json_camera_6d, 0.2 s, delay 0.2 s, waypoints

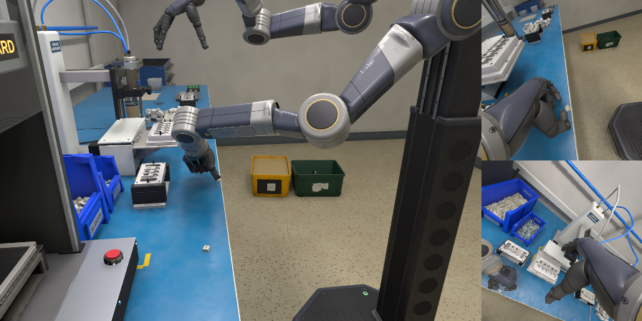R -154 -304 905, 1 93 37, -99 5 -10, 96, tips 15 -12 123, 21 106 124, 4 106 125, -13 107 122, -28 104 102. L -73 44 971, 36 81 46, 36 34 -87, 11, tips 17 -28 106, 18 -66 108, 6 -43 74, -10 -40 66, -21 -39 59. Camera 413, -1 -93 -37
{"right": {"position": [-0.154, -0.304, 0.905], "rotation": [0.111, 0.363, -0.925, -0.994, 0.048, -0.101], "gripper": 0.096, "thumb": [0.015, -0.012, 0.123], "index": [0.021, 0.106, 0.124], "middle": [0.004, 0.106, 0.125], "ring": [-0.013, 0.107, 0.122], "little": [-0.028, 0.104, 0.102]}, "left": {"position": [-0.073, 0.044, 0.971], "rotation": [0.861, -0.477, 0.174, 0.363, 0.337, -0.869], "gripper": 0.011, "thumb": [0.017, -0.028, 0.106], "index": [0.018, -0.066, 0.108], "middle": [0.006, -0.043, 0.074], "ring": [-0.010, -0.040, 0.066], "little": [-0.021, -0.039, 0.059]}}

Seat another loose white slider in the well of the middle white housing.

{"right": {"position": [-0.153, -0.304, 0.905], "rotation": [0.111, 0.363, -0.925, -0.994, 0.047, -0.101], "gripper": 0.096, "thumb": [0.015, -0.012, 0.123], "index": [0.021, 0.106, 0.124], "middle": [0.004, 0.106, 0.125], "ring": [-0.013, 0.107, 0.122], "little": [-0.028, 0.104, 0.102]}, "left": {"position": [-0.068, 0.058, 0.979], "rotation": [0.862, -0.477, 0.172, 0.361, 0.338, -0.869], "gripper": 0.012, "thumb": [0.017, -0.028, 0.106], "index": [0.017, -0.066, 0.108], "middle": [0.006, -0.044, 0.073], "ring": [-0.010, -0.040, 0.066], "little": [-0.021, -0.039, 0.060]}}
